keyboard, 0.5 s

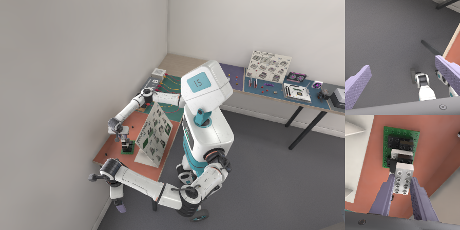R -323 1082 793, 0 95 33, -100 0 -1, 30. L -203 881 309, 0 100 0, -21 0 98, 128. Base. Camera 2029, 3 73 69, 100 -4 0

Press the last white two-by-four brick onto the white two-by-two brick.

R> f5 s1 x10
